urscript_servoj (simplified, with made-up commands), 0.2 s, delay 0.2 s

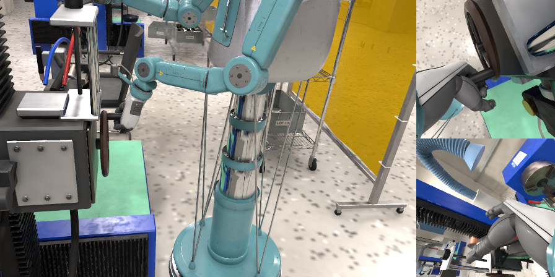R joints 23 25 0 85 96 -58 42, 542 -205 1201, 5 99 10, 95 -2 -31, 96, tips 15 -12 123, 21 106 124, 4 106 125. L joints 15 7 -42 81 5 -67 150, 437 33 870, 44 -66 -61, 0 -68 73, 0, tips 11 -21 124, 18 -30 90, 6 -34 91. Torso joints 491. Camera 422 1083 1374, -23 -86 -46, -97 21 9
right: servoj([0.3953, 0.4448, 0.0037, 1.4777, 1.6800, -1.0200, 0.7301])
right: rq_move(0)
right: set_thumb([0.015, -0.012, 0.123])
right: set_index([0.021, 0.106, 0.124])
right: set_middle([0.004, 0.106, 0.125])
left: servoj([0.2616, 0.1169, -0.7358, 1.4192, 0.0913, -1.1696, 2.6185])
left: rq_move(255)
left: set_thumb([0.011, -0.021, 0.124])
left: set_index([0.018, -0.030, 0.090])
left: set_middle([0.006, -0.034, 0.091])
set_torso([0.491])

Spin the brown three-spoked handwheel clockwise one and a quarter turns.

right: servoj([0.3959, 0.4451, 0.0035, 1.4783, 1.6800, -1.0201, 0.7309])
left: servoj([0.2881, 0.0408, -0.7522, 1.1584, 0.0525, -0.9782, 2.6310])
left: set_thumb([0.012, -0.020, 0.124])
left: set_middle([0.006, -0.034, 0.092])
